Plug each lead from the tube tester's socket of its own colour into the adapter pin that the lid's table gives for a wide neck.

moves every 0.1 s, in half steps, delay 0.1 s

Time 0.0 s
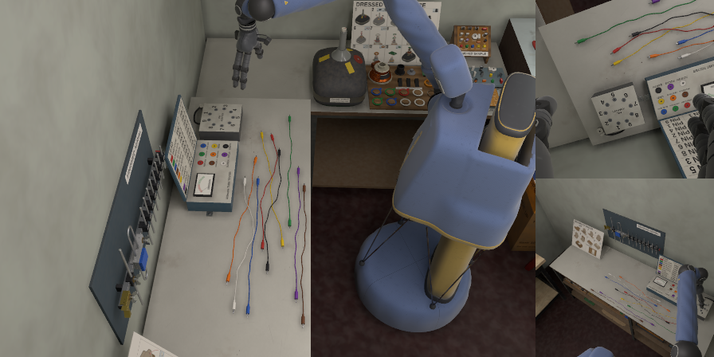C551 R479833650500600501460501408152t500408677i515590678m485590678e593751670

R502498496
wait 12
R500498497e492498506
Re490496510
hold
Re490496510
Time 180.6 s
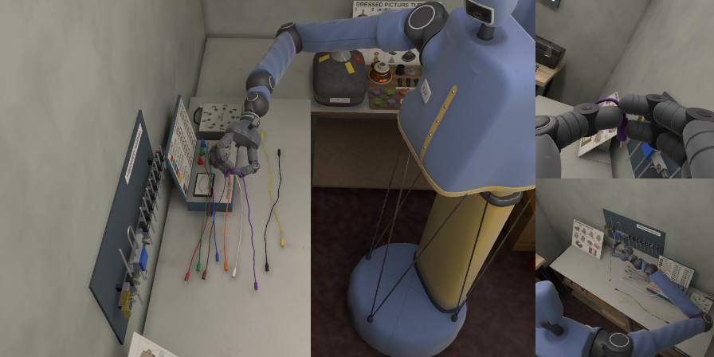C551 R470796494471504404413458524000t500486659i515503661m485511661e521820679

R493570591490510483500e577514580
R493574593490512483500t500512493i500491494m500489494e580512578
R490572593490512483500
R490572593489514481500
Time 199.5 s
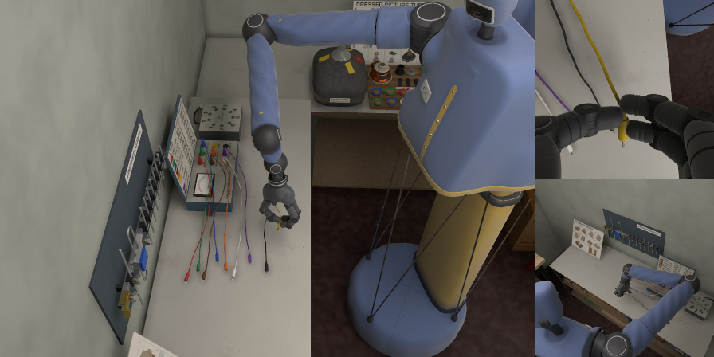C551 R507896520508597477591484461000t500487658i515504660m485512661e491784641

R494434485475552476500t500520486i500484489m500481489e530508584
R494436485474550474500e535514583
R492438486474550474500e538520581
R492440486475550471500e539522575
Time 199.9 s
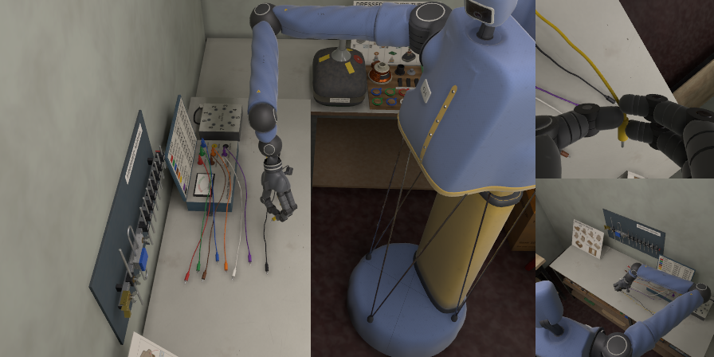C551 R505882516511589457565461435000t500487658i515503660m485512661e497786658

R493442483475548469500e539524573
R492442481474546467500e540526567
R494440482474546467500e541528562
R494440482473544465500e543530560
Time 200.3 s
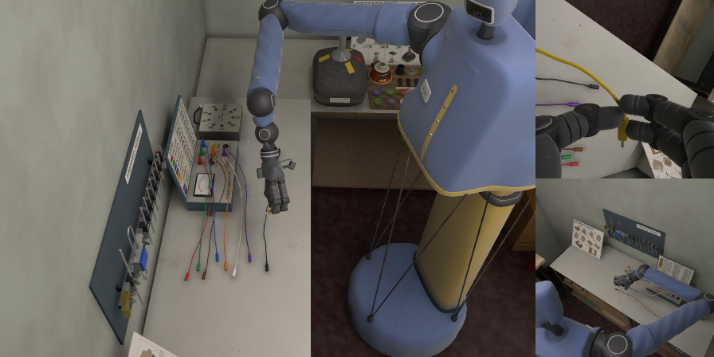C551 R503869512511577438528437427000t500487658i515503660m485512661e504790672

R493440483472544464500e544530559
R493442483472542461500
R494442482472538461500
R493440480471536459500
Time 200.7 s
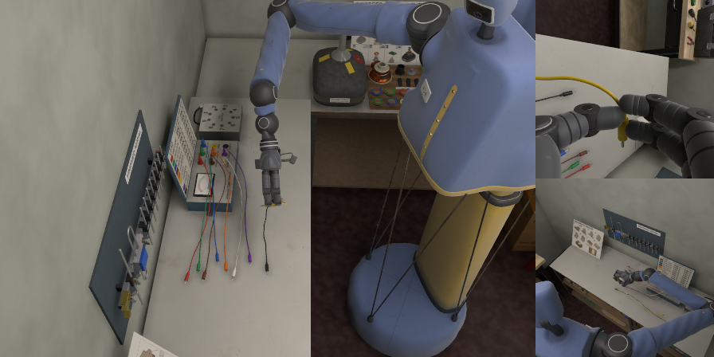C551 R501856508508561421486423438000t500487658i515503660m485512661e512795682

R495436479468536459500
R495434479467534457500
R495434479469530456500e533532526
R494430477468526454500e528530519
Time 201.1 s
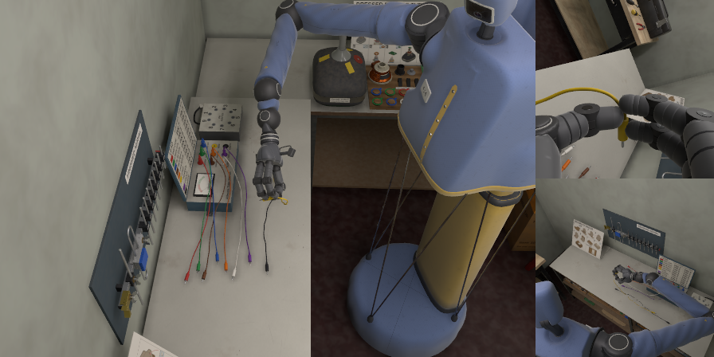C551 R499842504502542409449422463000t500487658i515503660m485512661e519803689

R493426476466526455500e528536515
R493422476466522455500e526540509
R495416476466518455500e521540502
R495412476467516460500e515534497
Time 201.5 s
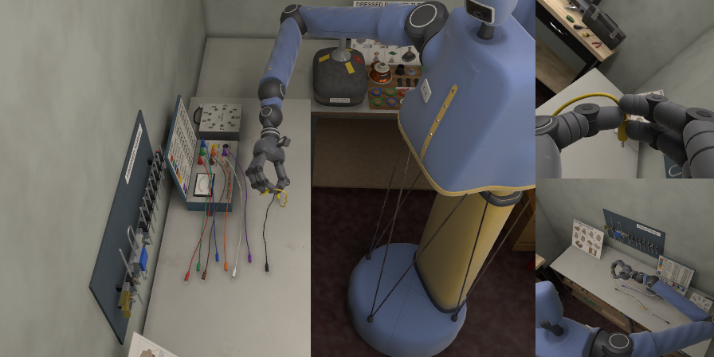C551 R497826500496520402421439491000t500487658i515503660m485512661e524809691

R497412478471512466500e508526494
R497416482481506479500e497504492
R500424486493502493500
R500440490
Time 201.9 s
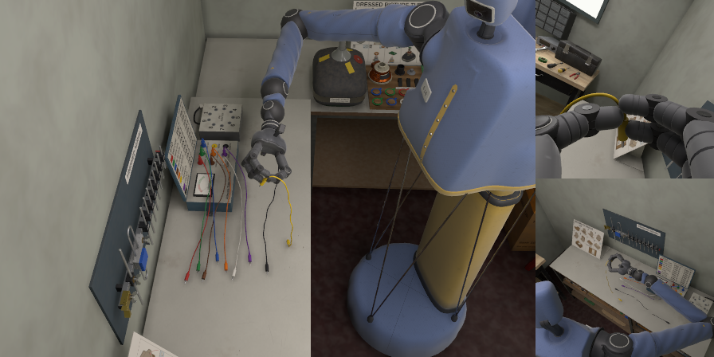C551 R495808496492505400410457506000t500487658i515503660m485512661e524813689

R501460492t500519487i500485490m500483490
R502478496t500516490i500488492m500485492
Rt500512493i500490494m500488494
Rt500510494i500493495m500490495
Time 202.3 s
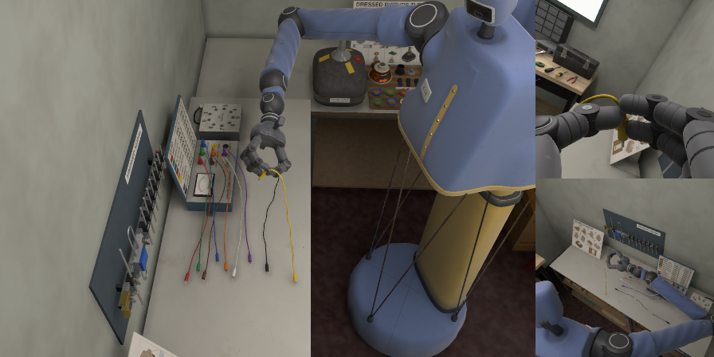C551 R495800495492505400410457506000t500487659i515503660m485512661e522810687

hold
Ri500492495
hold
hold
